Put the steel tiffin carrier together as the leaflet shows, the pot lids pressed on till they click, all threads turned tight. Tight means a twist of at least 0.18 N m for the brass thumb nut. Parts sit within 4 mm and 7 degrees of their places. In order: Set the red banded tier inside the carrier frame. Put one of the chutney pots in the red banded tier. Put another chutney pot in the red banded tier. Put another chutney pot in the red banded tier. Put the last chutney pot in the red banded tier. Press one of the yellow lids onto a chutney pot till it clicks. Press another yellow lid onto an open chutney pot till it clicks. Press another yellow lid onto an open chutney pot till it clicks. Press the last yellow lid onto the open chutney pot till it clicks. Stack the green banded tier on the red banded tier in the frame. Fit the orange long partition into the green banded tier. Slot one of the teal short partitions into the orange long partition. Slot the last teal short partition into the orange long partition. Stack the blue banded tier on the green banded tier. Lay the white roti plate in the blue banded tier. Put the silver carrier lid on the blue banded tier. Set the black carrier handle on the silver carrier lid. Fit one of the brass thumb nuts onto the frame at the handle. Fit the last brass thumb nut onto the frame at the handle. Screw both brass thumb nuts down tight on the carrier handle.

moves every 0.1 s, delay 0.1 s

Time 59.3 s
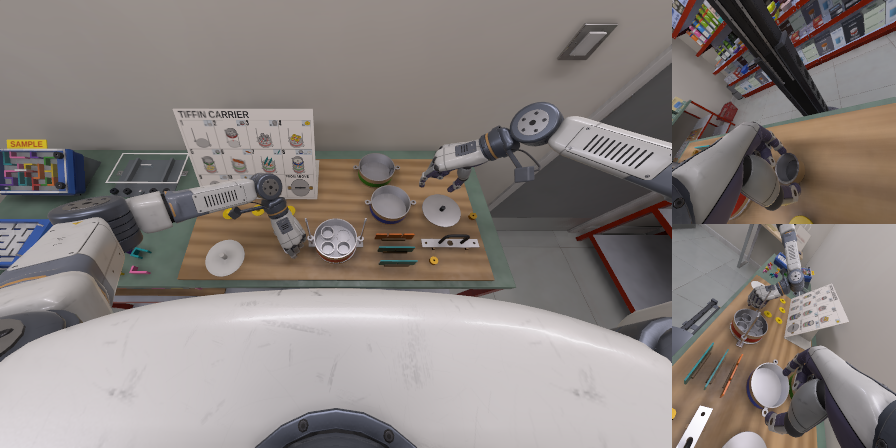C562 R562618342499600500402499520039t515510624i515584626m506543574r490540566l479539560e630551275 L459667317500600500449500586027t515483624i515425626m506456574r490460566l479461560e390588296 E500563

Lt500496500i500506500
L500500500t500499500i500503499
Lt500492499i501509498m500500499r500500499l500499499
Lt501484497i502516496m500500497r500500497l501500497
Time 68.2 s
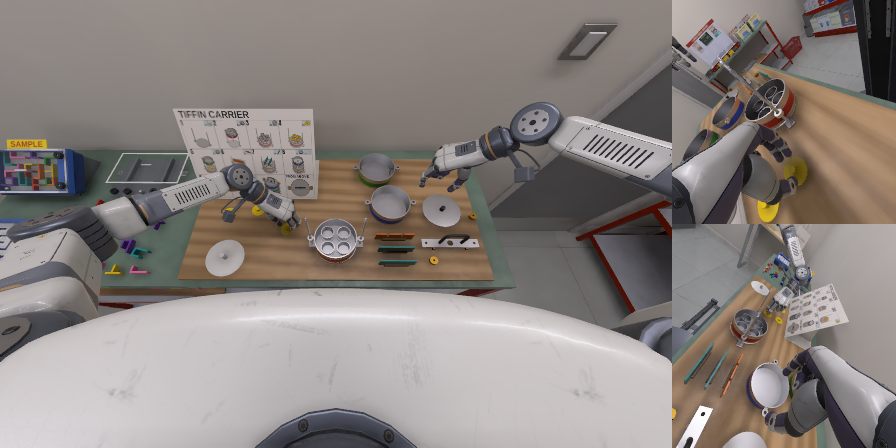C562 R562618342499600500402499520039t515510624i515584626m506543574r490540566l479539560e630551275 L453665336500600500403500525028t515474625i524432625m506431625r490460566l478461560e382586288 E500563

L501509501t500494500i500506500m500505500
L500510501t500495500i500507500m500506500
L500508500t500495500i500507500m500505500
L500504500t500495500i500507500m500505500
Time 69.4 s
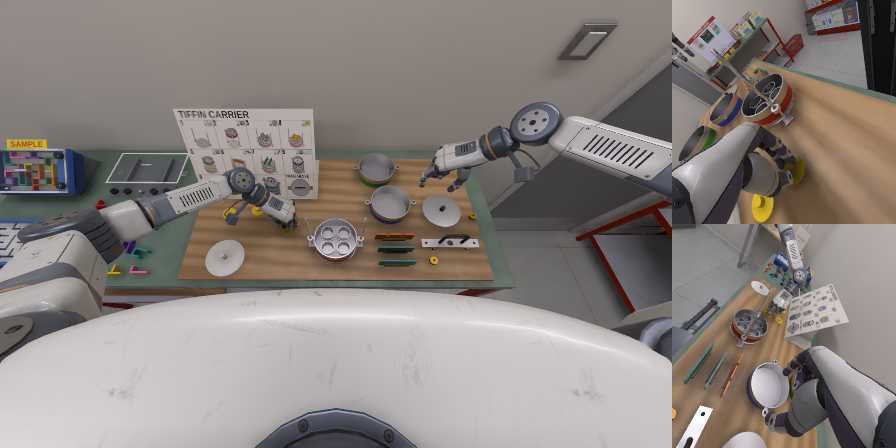C562 R562618342499600500402499520039t515510624i515584626m506543574r490540566l479539560e630551275 L454668336500600500403500524005t514464625i525445626m506444625r490460564l479461557e383588288 E500563

L514477509500498500500e502490511
L526474514500496500500i498506498r500499498l500499498
L539473516500493500500t502491498r500499498
L547473513500491500500l500499499
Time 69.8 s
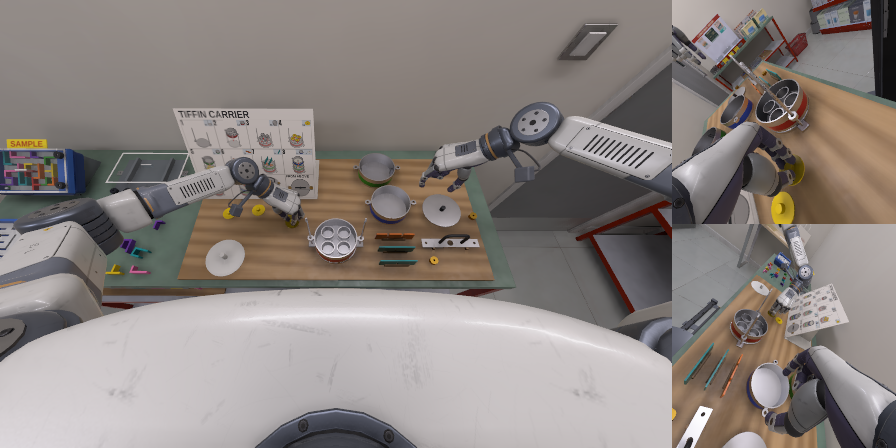C562 R562618342500600500402500520039t515510624i515584626m506543574r490540566l479539560e631551275 L462658341500600500402500519005t514464625i525445627m506444625r490460560l479460555e386584294 E500563

L550476502500490500500r499499498l500499499
L548480489500490500500m500504498l500499499
L543486475500490500500r500499499
L537492468500491500500e504501503
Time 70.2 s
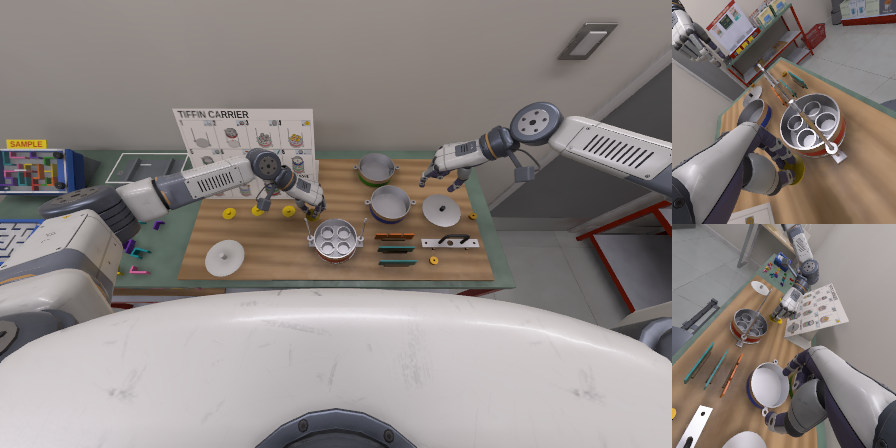C562 R562618342499600500402500520039t515510624i515584626m506543574r490540566l479539560e630551275 L481650338500600500400500506005t514464625i525445627m506444625r490459559l478459553e391584298 E500563

L526501471500493499500t503490497i498507498r500499499e503503500
L516509479500496499500l500500499
L507517489
L502520496
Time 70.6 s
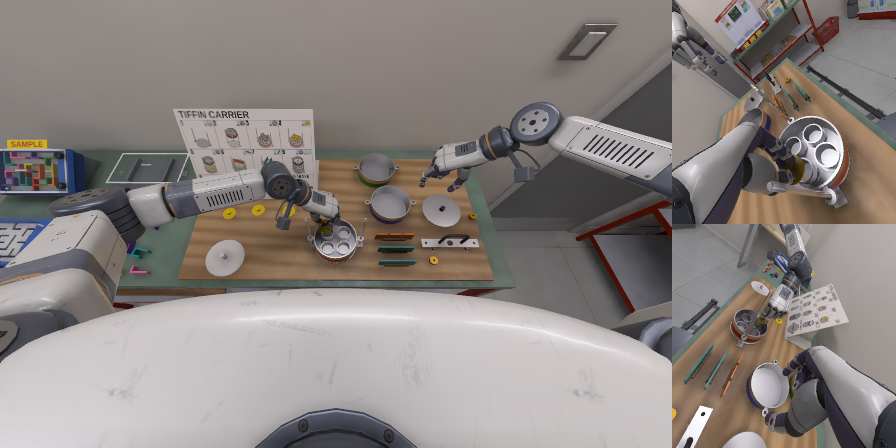C562 R562618342499600500402499520039t515510624i515584626m506543574r490540566l479539560e630551275 L488653329500600500400500500005t515464625i525445627m506444625r490458558l478459553e392586298 E500563

L500515500
hold
L500501500
hold
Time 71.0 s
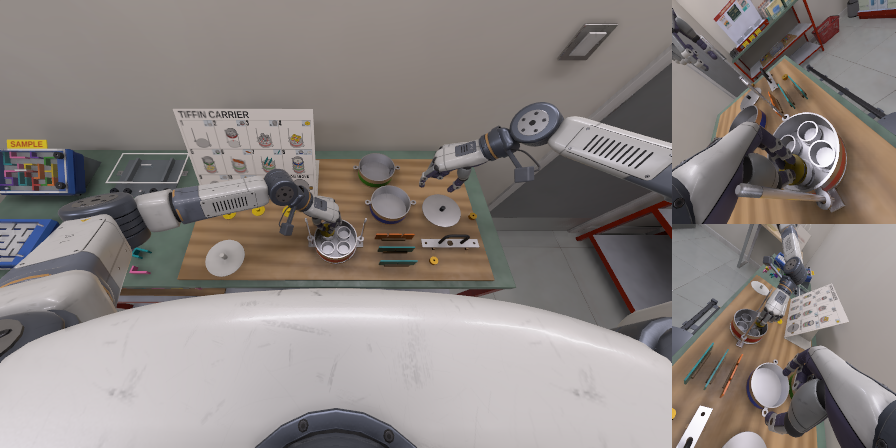C562 R562618342499600500402499520039t515510624i515584626m506543574r490540566l479539560e630551275 L488657329501600500400501499005t515464625i525445627m506444625r490458558l478459552e393588298 E500563

hold
L499501500498499500500
L499502501496499499500
L499504501496500499500
L500506501497500499500
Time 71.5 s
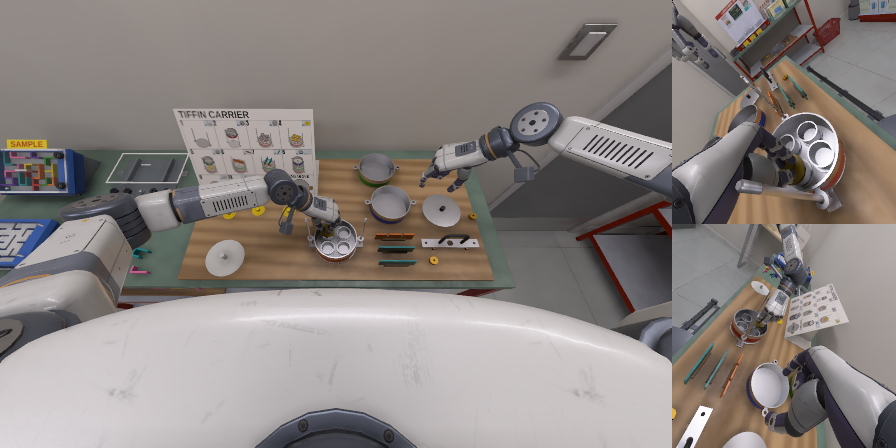C562 R562618342499600500402499520039t515510624i515584626m506543574r490540566l479539560e630551275 L488657329501600497400501499005t515464625i525445627m506444625r490458558l478459552e393588298 E500563

L500509500
L500512500
L500513500
L499516500
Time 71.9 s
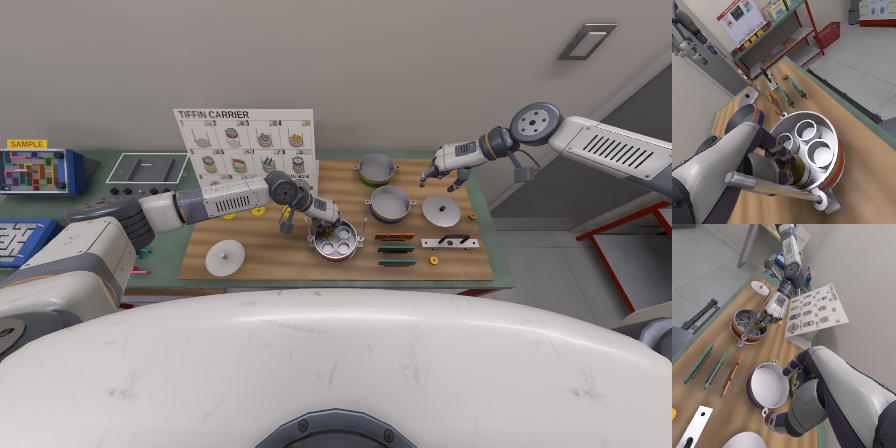C562 R562618343500600500402499520039t515510624i515584626m506543574r490540566l479539560e631552275 L489660330502600495400502499005t515465625i524446627m506445625r490458558l478459552e394590298 E500563

L499516500t501490497r500500499
L499514500
L499508500
L499502500
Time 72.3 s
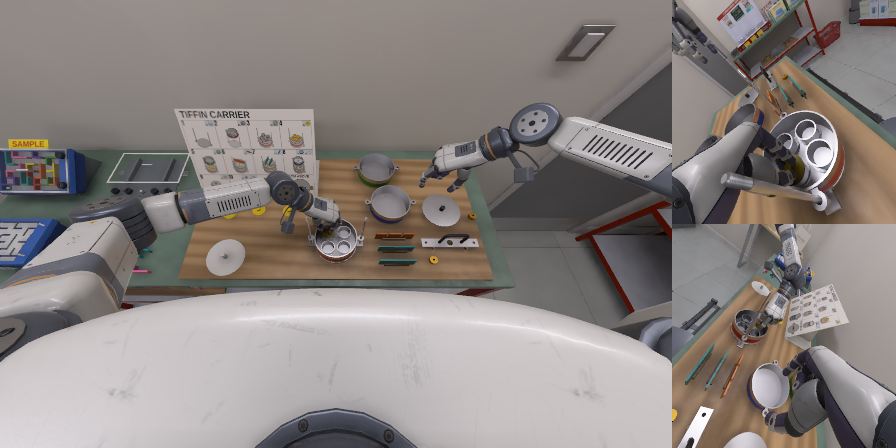C562 R562618343500600500402499520039t515510624i515584626m506543574r490540566l479539560e631552276 L489660330502600495400502499005t515465625i524446627m506445625r490458557l478459552e395590298 E500563

L499501500
hold
hold
hold
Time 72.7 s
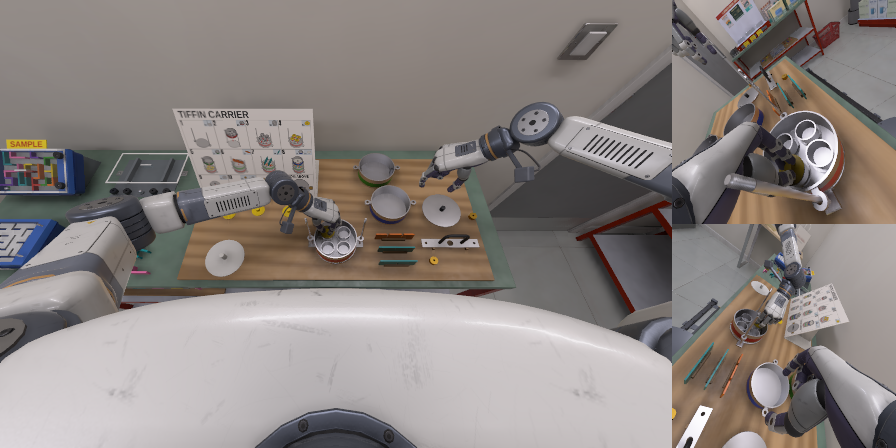C562 R562618342499600500402499520039t515510624i515584626m506543574r490540566l479539560e630551275 L488660329502600495400502499005t515465625i524446627m506444625r490458557l478459552e394590297 E500563

hold
L499502500t501495499i499503499m500502500
Lt501500500i500499500m500501500
Lt500502500i500498500m500498500
L499499500t500504500i500496500m500496500
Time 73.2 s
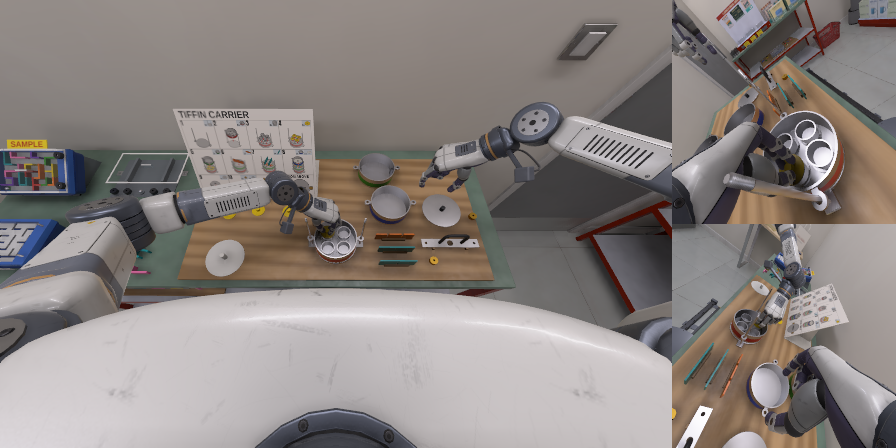C562 R562618342499600500402499520039t515510624i515584626m506543574r490540566l479539560e630551275 L488660329502600495400502499007t515466625i525444627m506444625r490458557l478459552e394590297 E500563

L499491500t500510500i499487499m500489500r500500502l500500502
L498482501t500513499i499483498m500485499l500500503
L495478504t500506500i499490499m500492500r500502506l501502505
L488481508i500498500m500498500r500500504
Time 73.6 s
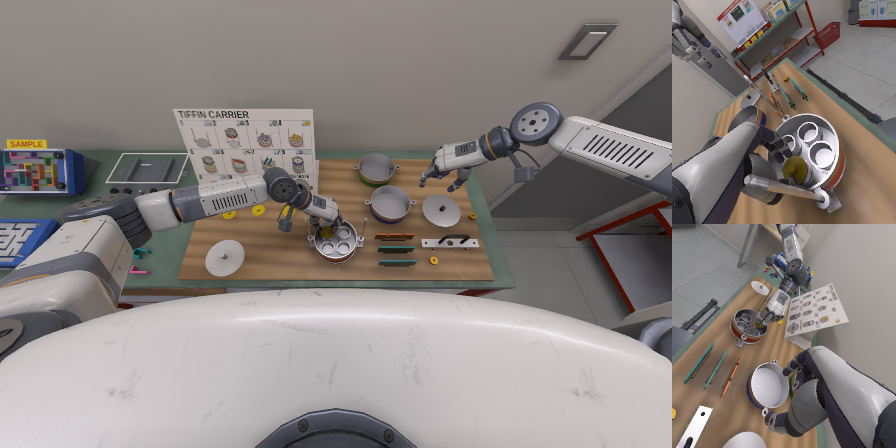C562 R562618342499600500402499520039t515510624i515584626m506543574r490540566l479539560e630551275 L488654330502600495400502499032t514477624i523429625m506430625r490459560l478460556e392588297 E500563

L475488517501500500500t501498500r500499503l501501503
L463494526502500501500i500502500m500501500r500500502l500500502e484487495
L454502532502500501500r500500502e484488494
L451507533502500501500
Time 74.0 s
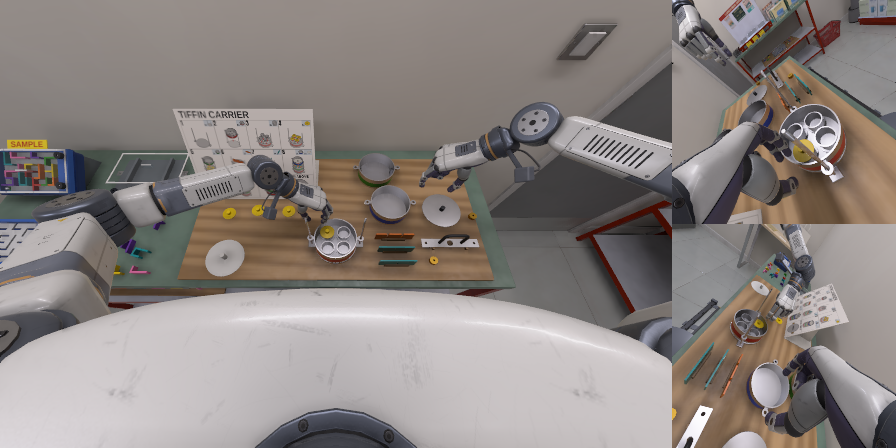C562 R562618342499600500402499520039t515510624i515584626m506543574r490540566l479539560e630551275 L475651338501600497400501499029t515475625i524431626m506431625r490459564l478461559e387583296 E500563

L450513534r500501501
L453516532502500501500r500501501
L461520527
L470522520
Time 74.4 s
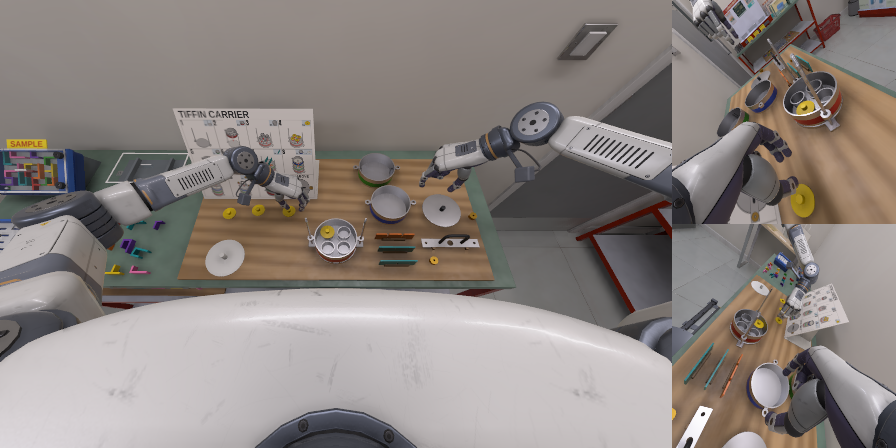C562 R562618342499600500402499520039t515510624i515584626m506543574r490540566l479539560e630551275 L457657350500600499400500499028t515475624i523431626m506431625r490460565l478461559e385583293 E500563

L483523513501500500500
L492522505
L498514501
hold
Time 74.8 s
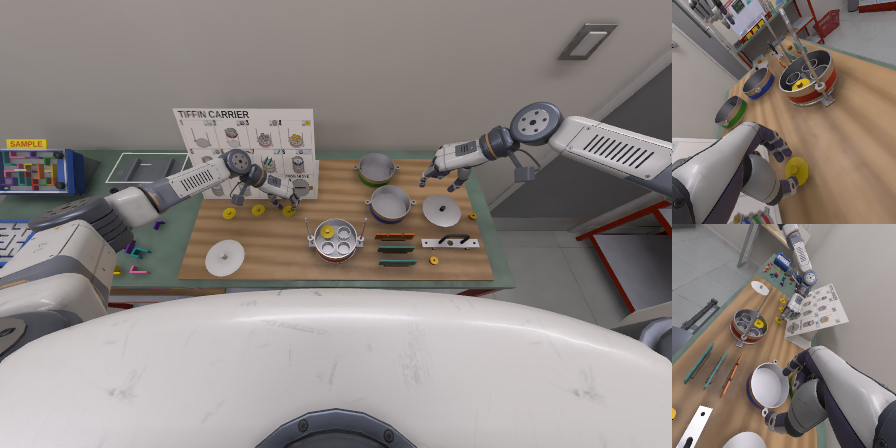C562 R562618342500600500402500520039t515510624i515584626m506543574r490540566l479539560e630551275 L452665353500600500400500499028t515475624i523431626m506431625r490460565l478461559e387587293 E500563

hold
hold
L501504500t500495500i500506500m500505500
L502508501
L502510500500501501500t500495500i500506500m500505500
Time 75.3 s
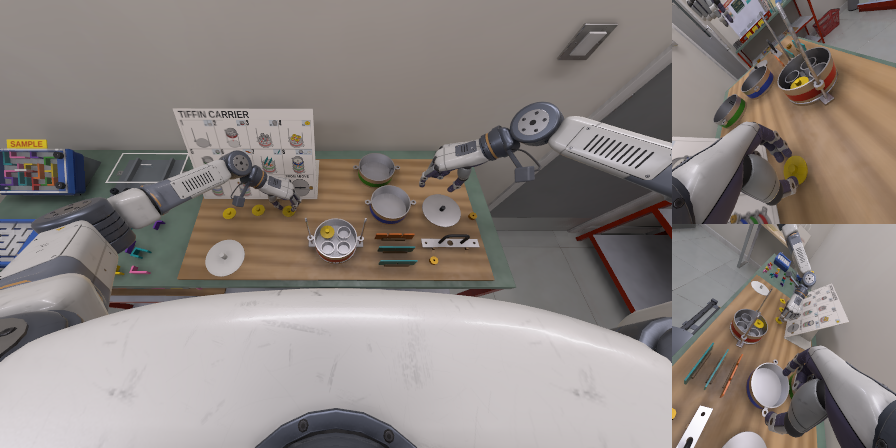C562 R562618342499600500402500520039t515510624i515584626m506543574r490540566l479539560e630551275 L452666353500600500400500499023t515472624i524434626m506434625r490460565l478461559e388588293 E500563

L501508501t500496500i500506500m500505500
L500506500t500496500i500506500m500505500
Lt500496500i500506500m500505500
Lt500495500i500506500m500505500
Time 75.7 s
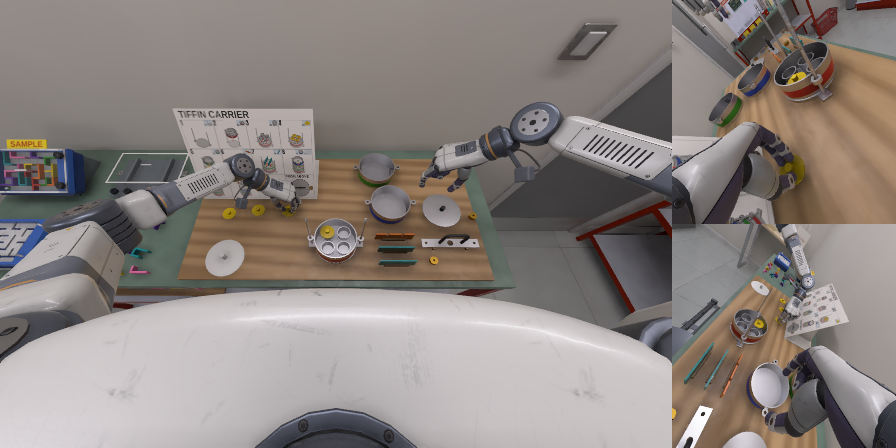C562 R562618342499600500402499520039t515510624i515584626m506543574r490540566l479539560e630551275 L453669354500600500400500499011t516467625i524442626m506440625r490460565l478461559e389589294 E500563

Lt499500500i500507500m500505500
Li500502499m500505500
Lt500496499i499504499m500501500
Lt501490497i499505498m500501498r500500499l501500499
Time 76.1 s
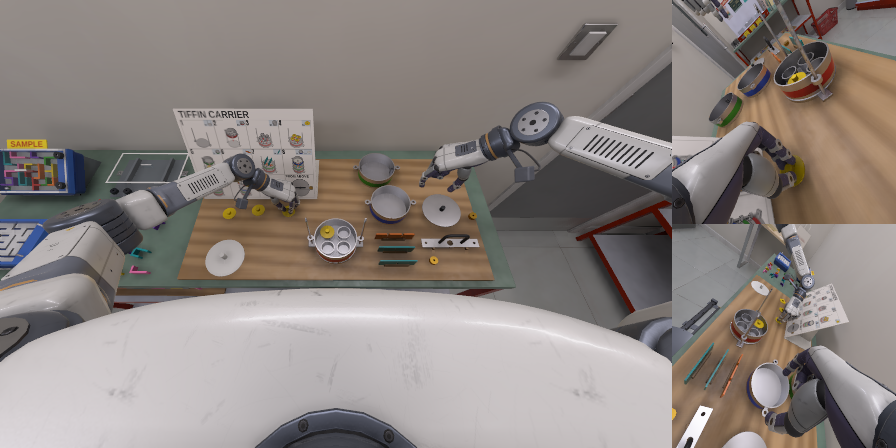C562 R562618342499600500402499520039t515510624i515584626m506543574r490540566l479539560e630551275 L453669354500600500400500499007t515468625i524446626m506445626r490460565l478461559e389589294 E500563

L500496500t501488497m500502498r500500497l501500497
L501487499e494491501
L508477497500502500500t501491498i498505498r500500497l500500497e493487503
L517471492500505500500i498506498m500504498r500500497e495487505
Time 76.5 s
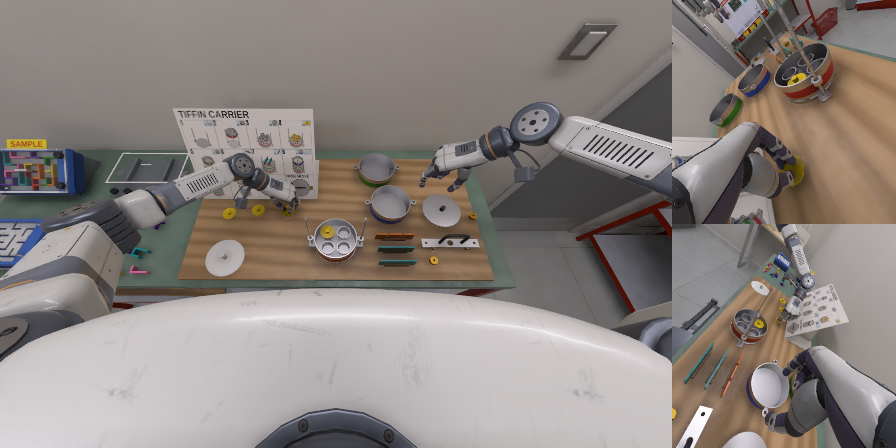C562 R562618342499600500402500520039t515510624i515584626m506543574r490540566l479539560e630551275 L453666353499600500400499499005t515465625i525446626m506444625r490460563l479461556e387586294 E500563

L530471485500509500500t502491498l500499498e500490507
L541473479500512500500r500500497l500499498e506493511
L549477476500515499500e514497515
L552481474499516499500e519500516
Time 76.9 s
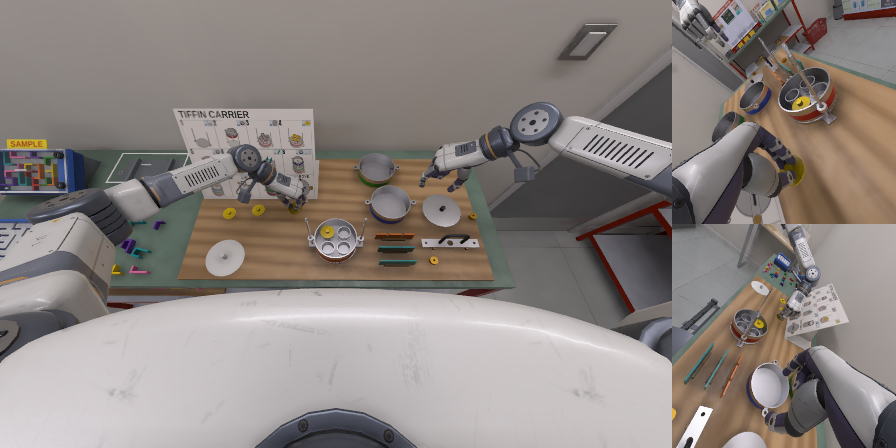C562 R562618342500600500402500520039t515510624i515584626m506543574r490540566l479539560e630551275 L463656349500600500400499510005t515465625i524446626m507444625r490460560l479460554e388583297 E500563

L552485474499516500500r500499499l500499499e525502518
L552489472499516500500e529503519
L553493473500516500500
L551497474500515499500t502491497r499499499
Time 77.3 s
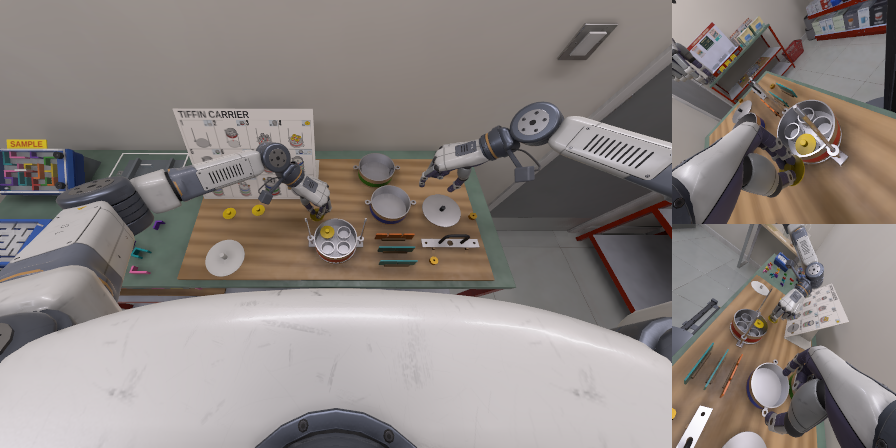C562 R562618342500600500402500520039t515510624i515584626m506543574r490540566l479539560e630551275 L486649337500600500406500533005t515465625i524446626m507444625r490459558l478459553e400584305 E500563

L544503478500513499500
L530509485500509500500
L516516491500505500500
L507521496
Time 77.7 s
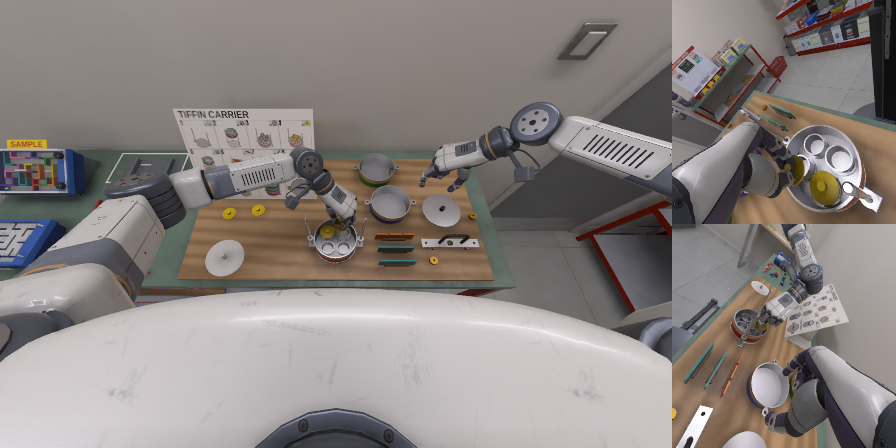C562 R562618342499600500402499520039t515510624i515584626m506543574r490540566l479539560e630551275 L500651330500600500412500547005t515465625i524446626m507444625r490458557l478459552e410588309 E500563

L502518499
L500510500
hold
L500500500
